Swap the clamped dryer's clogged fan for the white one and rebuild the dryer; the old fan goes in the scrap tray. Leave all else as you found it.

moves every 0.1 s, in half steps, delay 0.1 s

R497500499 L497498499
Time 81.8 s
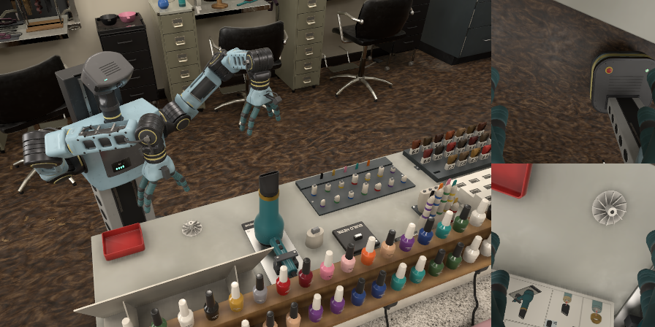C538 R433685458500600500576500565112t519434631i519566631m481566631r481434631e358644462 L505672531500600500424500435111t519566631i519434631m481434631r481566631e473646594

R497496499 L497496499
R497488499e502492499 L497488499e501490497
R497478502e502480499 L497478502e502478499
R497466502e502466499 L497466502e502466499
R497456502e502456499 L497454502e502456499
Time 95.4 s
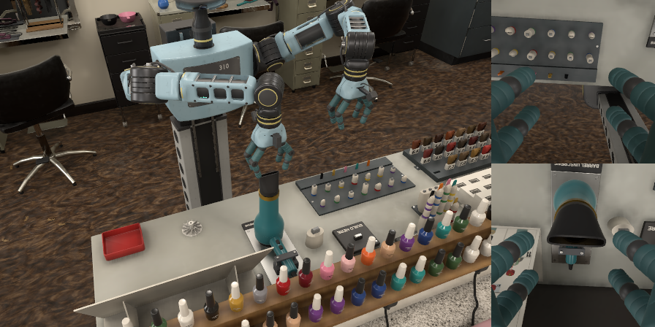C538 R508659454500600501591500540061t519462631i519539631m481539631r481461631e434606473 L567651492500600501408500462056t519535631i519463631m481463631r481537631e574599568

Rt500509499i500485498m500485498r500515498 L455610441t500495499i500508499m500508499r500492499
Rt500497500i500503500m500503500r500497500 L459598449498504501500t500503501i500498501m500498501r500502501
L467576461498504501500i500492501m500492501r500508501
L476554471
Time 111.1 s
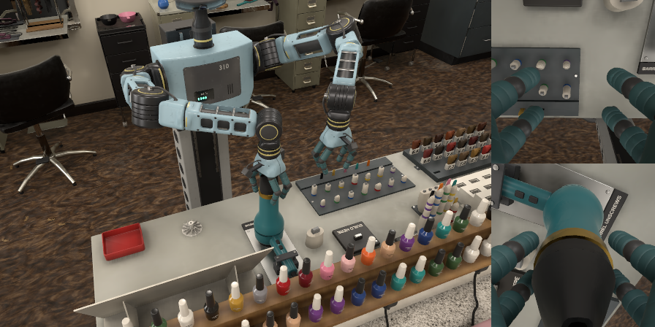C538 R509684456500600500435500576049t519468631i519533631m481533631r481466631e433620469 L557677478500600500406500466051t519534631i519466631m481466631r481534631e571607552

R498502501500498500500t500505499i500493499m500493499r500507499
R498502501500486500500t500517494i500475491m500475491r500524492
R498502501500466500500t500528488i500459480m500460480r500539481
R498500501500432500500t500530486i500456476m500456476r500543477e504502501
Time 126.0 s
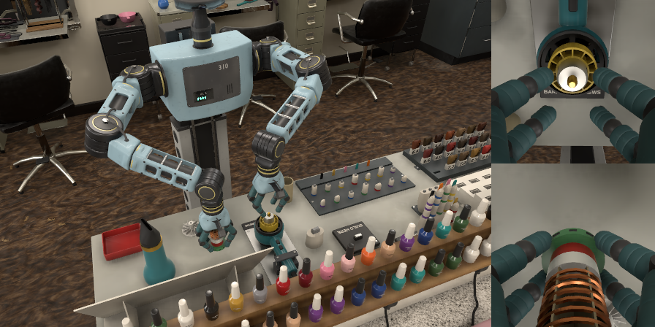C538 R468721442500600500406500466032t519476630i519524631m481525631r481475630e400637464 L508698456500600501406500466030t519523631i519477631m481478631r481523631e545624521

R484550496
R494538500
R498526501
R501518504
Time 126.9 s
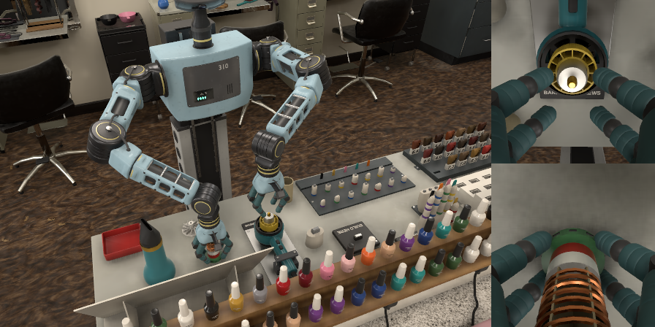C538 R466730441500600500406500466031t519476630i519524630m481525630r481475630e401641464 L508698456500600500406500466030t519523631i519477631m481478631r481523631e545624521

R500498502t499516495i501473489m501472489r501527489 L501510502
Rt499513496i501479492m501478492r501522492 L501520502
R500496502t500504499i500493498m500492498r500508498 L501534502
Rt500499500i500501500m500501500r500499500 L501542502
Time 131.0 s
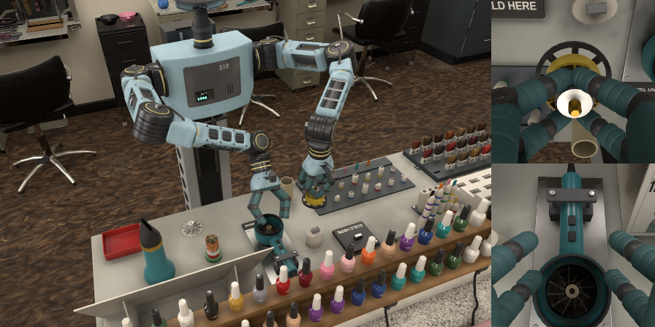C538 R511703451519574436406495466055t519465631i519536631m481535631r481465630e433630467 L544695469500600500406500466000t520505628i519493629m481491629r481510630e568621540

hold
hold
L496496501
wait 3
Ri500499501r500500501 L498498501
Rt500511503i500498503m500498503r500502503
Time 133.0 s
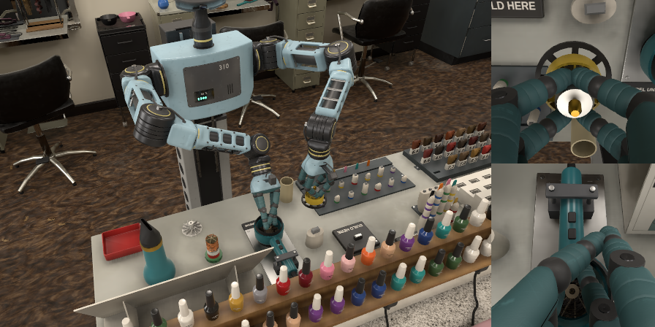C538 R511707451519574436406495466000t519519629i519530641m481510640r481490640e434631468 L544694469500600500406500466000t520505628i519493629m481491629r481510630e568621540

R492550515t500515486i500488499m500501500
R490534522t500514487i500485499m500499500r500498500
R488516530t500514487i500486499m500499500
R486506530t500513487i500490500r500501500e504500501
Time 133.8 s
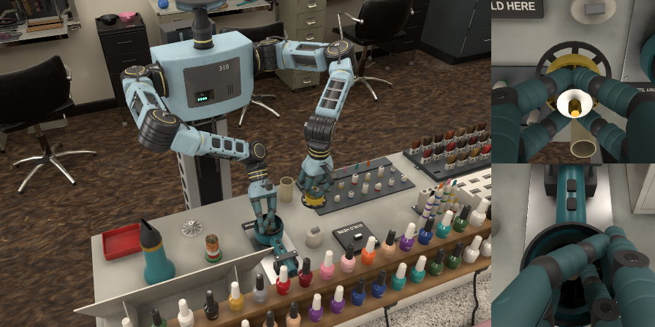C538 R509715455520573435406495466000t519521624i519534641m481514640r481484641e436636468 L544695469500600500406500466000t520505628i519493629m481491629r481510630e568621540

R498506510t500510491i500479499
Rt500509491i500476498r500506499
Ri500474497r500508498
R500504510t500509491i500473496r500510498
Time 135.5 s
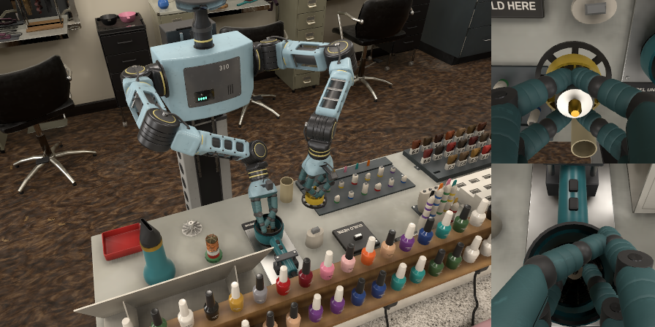C538 R509714455520574436406495466000t519519625i519528641m481515640r481488640e436636468 L544695469500600500406500466000t520505628i519493629m481491629r481510630e568620540

Rt500510492i500482497m500490498
Rt500510493i500480496m500489498r500515496
R497502503i500490498
Ri500493499m500489498r500516496
Rt500509492i500494500r500517495
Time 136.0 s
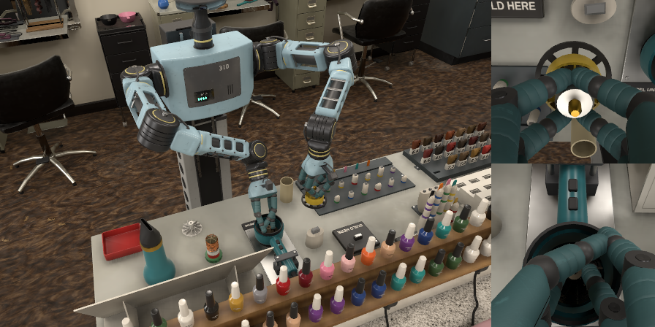C538 R509714455520574436406495466000t519520624i519529640m481515640r481487640e435636468 L544695469500600500406500466000t520505628i519493629m481491629r481510630e568620540

hold
Rm500487497r500517495
Ri500490500m500486497
Rt500507494i500488499m500485497r500517495
Ri500486499
Ri500484498m500483496r500518495
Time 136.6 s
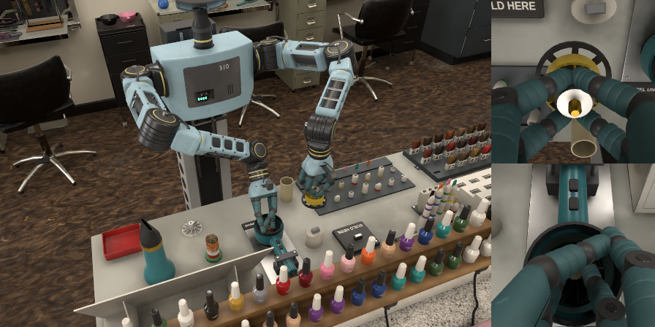C538 R509714455520574436406495466000t519521624i519530640m481515641r481488640e436636468 L544694469500600500406500466000t520505628i519493629m481491629r481510630e568620540

R496500501t500508494i500482497m500482495
Ri500483498m500481495
Rt500508494i500490499m500481495r500520494
Ri500493499r500520494
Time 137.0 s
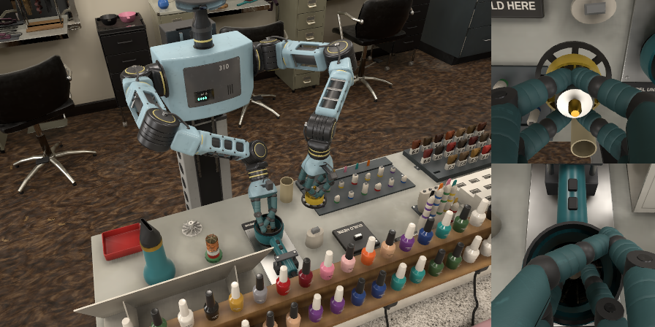C538 R509714455519574436406495466000t519521624i519529640m481514640r481487640e436636468 L544694469500600500406500466000t520505628i519493629m481491629r481510630e568621540

R498500501500492500500i500493500m500481495
R496500501500476500500r500521494
R495500503500462500500i500491499m500480495r500521493
R495500503500454500500
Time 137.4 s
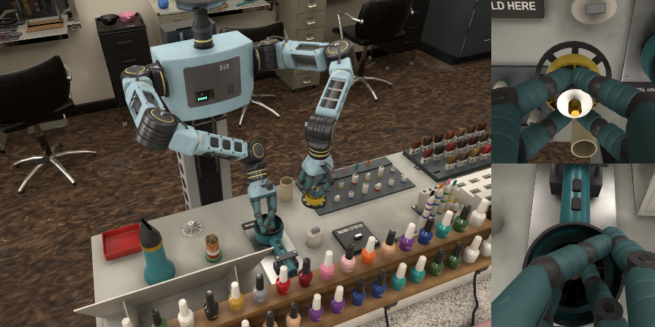C538 R509714455526574438410495456000t519522623i519532640m481514640r481487640e433634467 L544694469500600500406500466000t520505628i519493629m481491629r481510630e568620540

R495500503500452500500i500490499m500481495
R495500503500452500500m500481495r500522493
R497498503500452500500m500481495r500523493
R497498503500450500500i500490499r500524492
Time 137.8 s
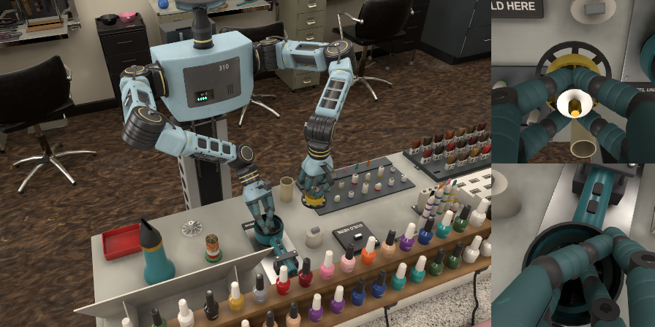C538 R509714456540574446423495437000t519522623i519532639m481513640r481487640e427632465 L544695469500600500406500466000t520505628i519493629m481491629r481510630e568621540

R497498503500450500500m500481494
R495498503500450500500r500524492e452492492
R495496503500452500500t500506496r500524492e451506492
R495496503498452500500m500478493r500524492e448514493 Le499502498
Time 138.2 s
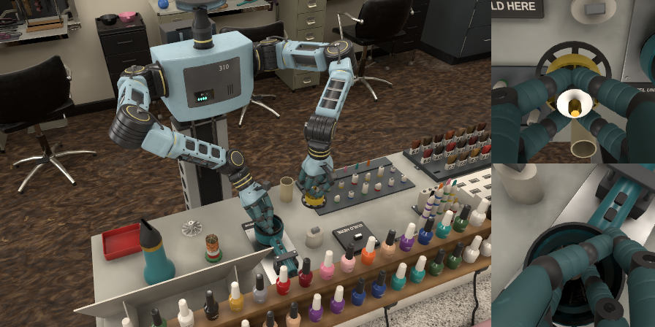C538 R509714456554575461447495416000t519523623i519532639m481514640r481488640e418630464 L544695469500600500406500466000t520505628i519493629m481491629r481510630e568621540

R495496503499450498500m500476492
R498496501499450498500r500524492
R498494501e484490500
R497494503500498500500m500476492r500525491e496508499
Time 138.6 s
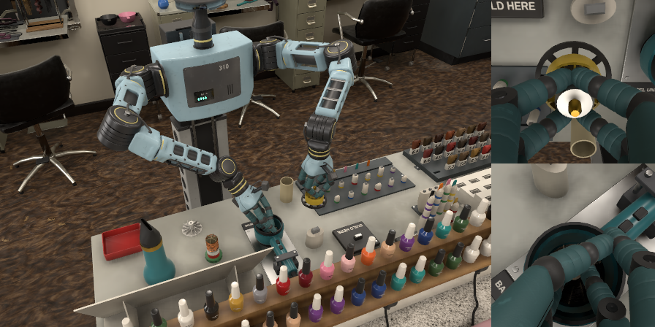C538 R510714456562574475469495405000t519523623i519532639m481513640r481488640e413630463 L544695469500600500406500466000t520505628i519493629m481491629r481510630e568621540

R497494503500526500500i500489499e500524500
R499492504500542500500r500526491
R499492504498546500500t500506496m500475492
R500492502498548500500
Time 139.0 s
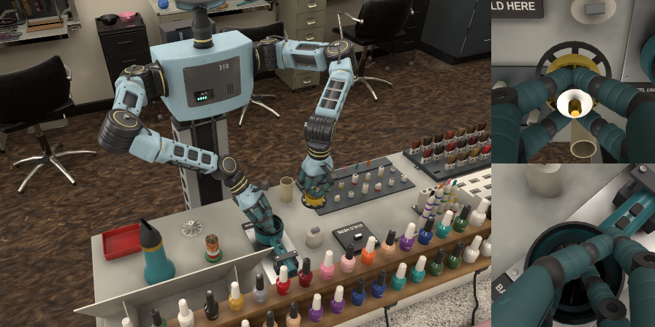C538 R509714456558575468457495410000t519523623i519532639m481514640r481488640e412632463 L544695469500600500406500466000t520505628i519493629m481491629r481510630e568620540

R500492502498550500500t500506495r500527490
R500492502498550500500m500474491
R500492502500548500500i500489500m500473491
R498490501500548500500t500505495m500472491r500528490
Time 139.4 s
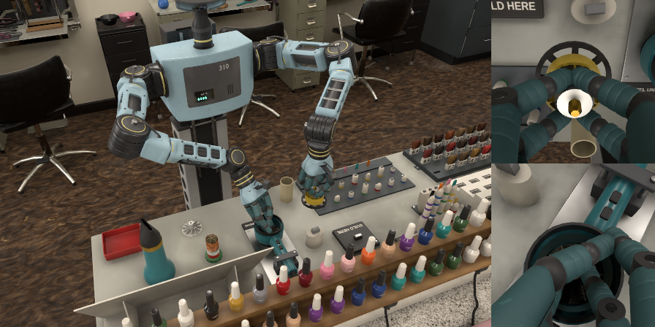C538 R509714456547574453434495425000t519524623i519533639m481513640r481488640e417637464 L544694469500600500406500466000t520505628i519493629m481491629r481510630e568621540

R497492503500548500500m500472490e547512510
R497492503498548500500i500489499m500471490e552512513
R499492504498548500500r500529489
R500492502498548500500m500471489r500530489
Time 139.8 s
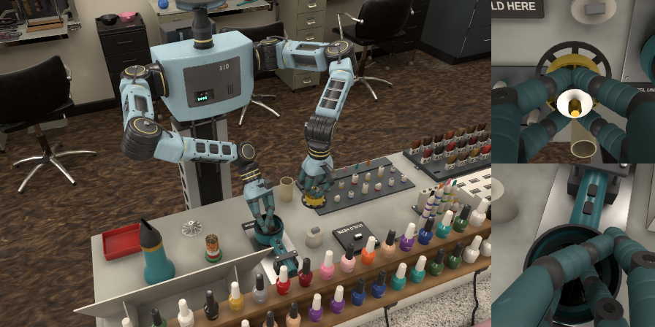C538 R509713455533574442416495447000t519523623i519533639m481512640r481487640e424640465 L544694469500600500406500466000t520505628i519493629m481491629r481510630e568621540

R498490501500540500500r500531488
R497486503
R497480503t500506496i500489499m500470489r500532488
R497472503
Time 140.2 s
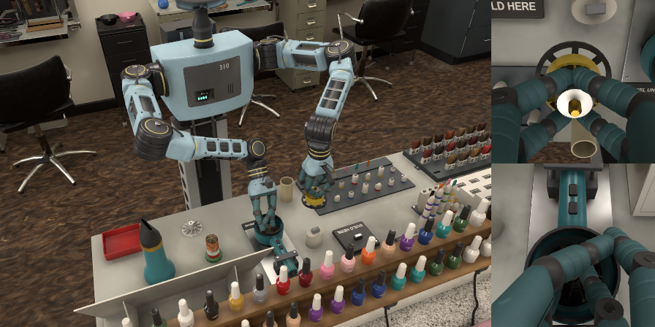C538 R509712455520574436406495465000t519523623i519533639m481512640r481487640e431642467 L544695469500600500406500466000t520505628i519493629m481491629r481510630e568620540

R497464503r500533487
R498460501m500469488
R498464500t500505495
Ri500489500m500468488r500533487
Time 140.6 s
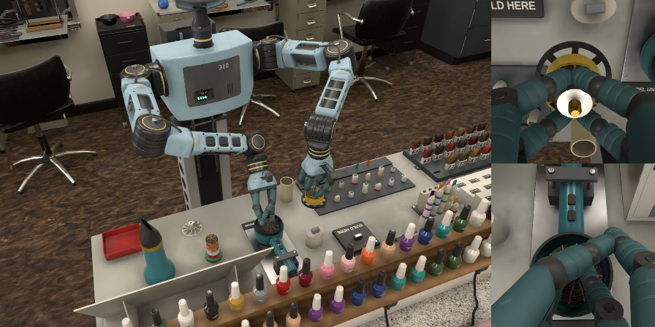C538 R509705455520574436406495465000t519524623i519533639m481513640r481488640e430639467 L544695469500600500406500466000t520505628i519493629m481491629r481510630e568620539

Rm500468487r500533486
Rm500467487r500534486
R498498501
Rr500534486
R498496501i500489499m500466486
R498482501r500535485
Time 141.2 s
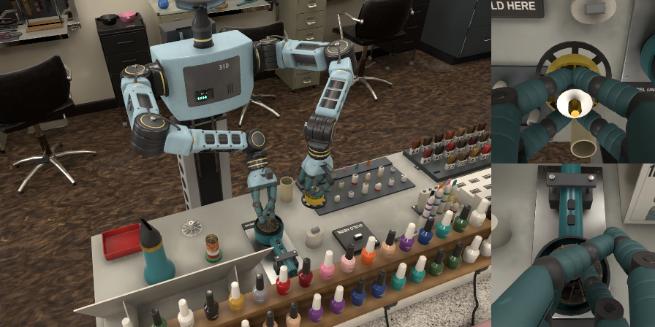C538 R509704455520574436406495465000t519523623i519533639m481513640r481488640e430638466 L544695469500600500406500466000t520505628i519493629m481491629r481510630e568620539

R495464503500502500500m500465486
R481442501500508500500m500465485
R460434502500516500500r500536485
R432448500500528500500m500464485
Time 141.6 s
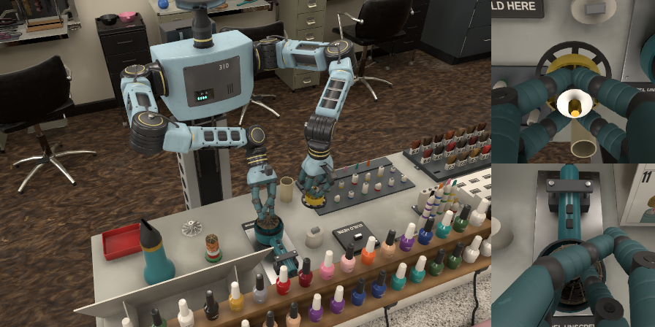C538 R507698455518574436406495467000t519523623i519533639m481513640r481488640e428634466 L544695469500600500406500466000t520505628i519493629m481491629r481510630e568620539

R409470500500536500500i500489499r500537484
R393492500500542500500t500506496m500464484
R386502501498546500500
R383508500498548500500m500463484r500538483
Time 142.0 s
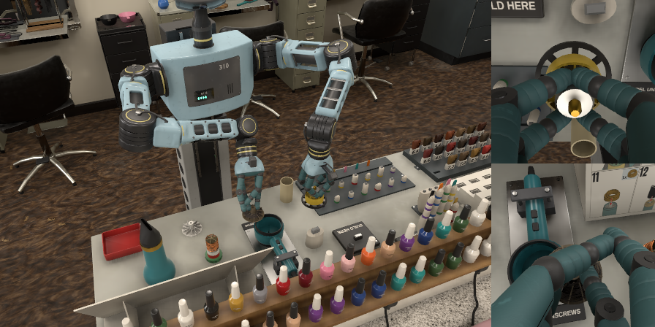C538 R495693455508575434401496483000t519523623i519532639m481512640r481487640e422633464 L544695469500600500406500466000t520505628i519493629m481491629r481510630e568620539

R383508500500548500500e448506495
R383510500500548500500t500505495r500539483e450488496
R383510500500548500500m500463483r500539482e451470498 Le498502500
R383510500500548500500i500489500m500462483e449464500
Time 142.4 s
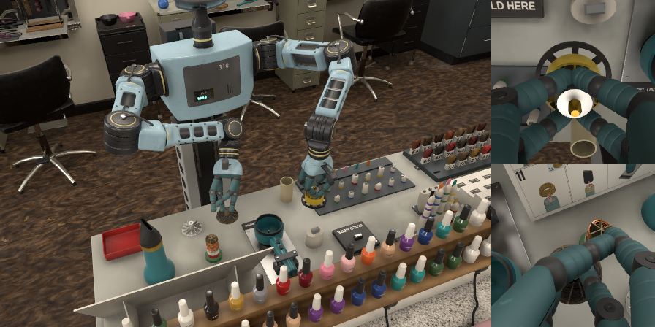C538 R475694455491574434401497510000t519524623i519533639m481512640r481487640e412633463 L544694469500600500406500466000t520505628i519493629m481491629r481510630e568620539

R383508500500548500500r500540482
R383508500500548500500
R383510500500548500500r500540481
R383510500500548500500i500489499m500461482e420522513
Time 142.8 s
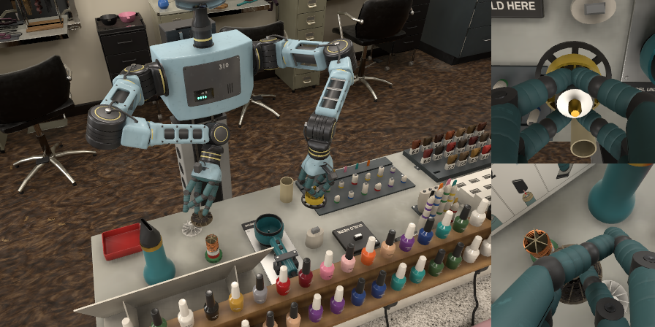C538 R456696455474574438407498536000t519523623i519533639m481512640r481488640e402629463 L544694469500600500406500466000t520505628i519493629m481491629r481510630e568620539

R383510500500548500500r500541481e415522518
R383508500500548500500e416518524
R383508500498548500500m500460482r500541480e417508529
R383508500498548500500m500460481r500542480
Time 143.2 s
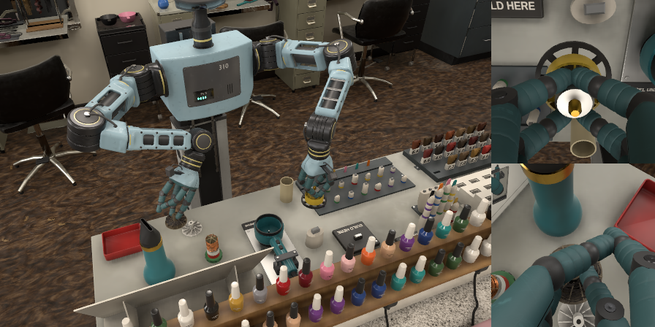C538 R436697454459575448420498560000t519523623i519533639m481512640r481488640e388632466 L544695469500600500406500466000t520505628i519493629m481491629r481510630e568620539

R383510500498548501500i500489499
R385508500500546502500m500459481
R385510500500546502500r500542479
R385512500500546500500t500506496m500458480
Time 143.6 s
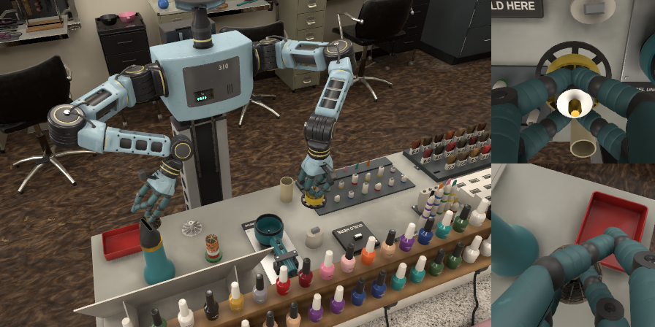C538 R416699454447575460439499579000t519523623i519533639m481512640r481488640e373633473 L544694469500600500406500466000t520505628i519493629m481491629r481510630e568620539

R389520499498546500500i500489499r500543479
R405542501498538500500
R428564501498530501500t500505495m500457479
R456576501i500489500r500543478
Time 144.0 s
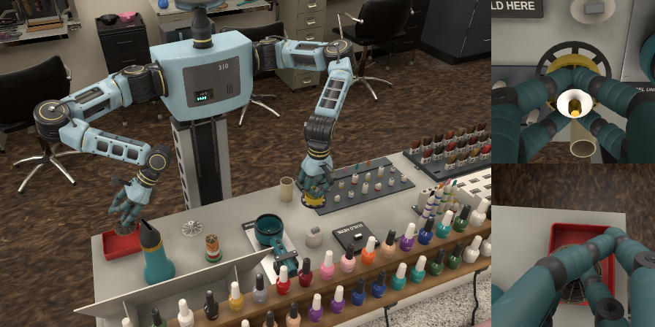C538 R397702454439575475461500592000t519524623i519533639m481512640r481488640e361635483 L544694469500600500406500466000t520505628i519493629m481491629r481510630e567620539

R481574501
R495560503r500544478
R501544504m500456479
R501524504
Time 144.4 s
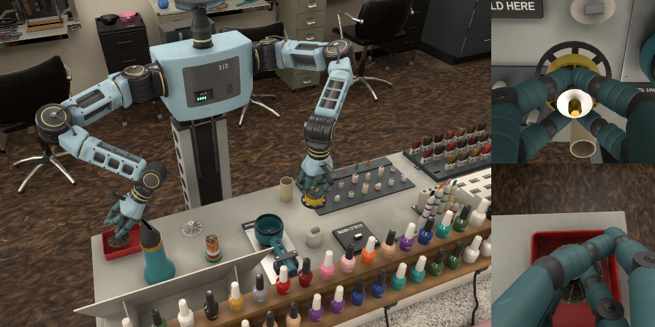C538 R392715454436574479468500595000t519523623i519533639m481512640r481488640e362638482 L544695469500600500406500466000t520505628i519493629m481491629r481510630e567620539

R501510502i500489499
Rm500456478
hold
hold
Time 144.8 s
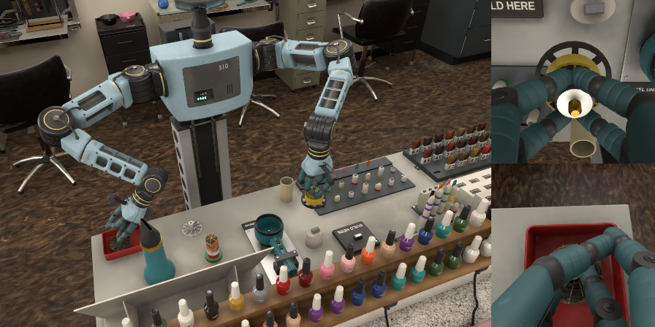C538 R392718454436574479468500595000t519523623i519533639m481512640r481488640e363639481 L544694469500600500406500466000t520505628i519493629m481491629r481510630e567620539

hold
hold
R503496503t500506496i500489499
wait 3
Rt500505495
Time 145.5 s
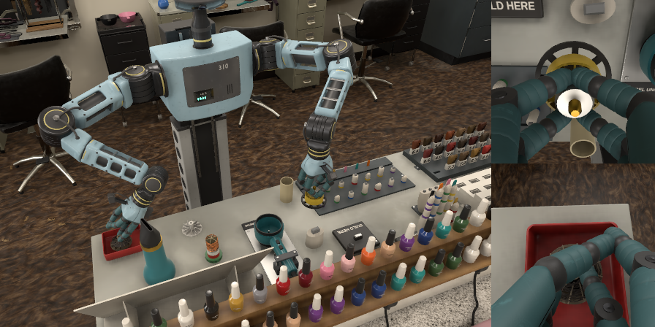C538 R392718454437574479468500595000t519524623i519533639m481512640r481488640e363639481 L544694469500600500406500466000t520505628i519493629m481491629r481510630e567620539

hold
Ri500489500
Rt500500499i500492500m500501500r500499500
Rt500481511i500505500m500515501r500485501
Rt500452518i500524497m500535498r500465498
Rt500429513i500538492m500547493r500453493
Rt500427498i500535491m500542490r500458490
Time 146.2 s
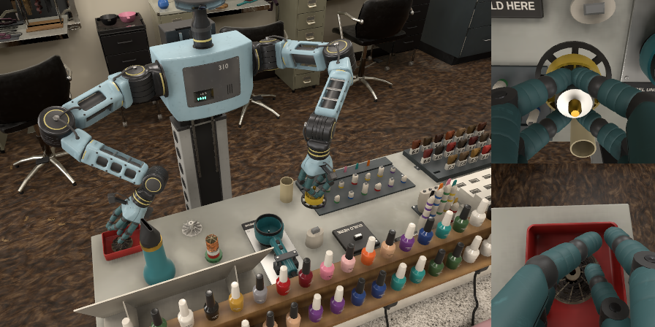C538 R392718454437574479468500595033t519494638i519544639m481531641r481469641e363639481 L544694469500600500406500466000t520505628i519493629m481491629r481510630e567620539

Rt500452492i500520492
Rt500474492i500507496
hold
Ri500499500
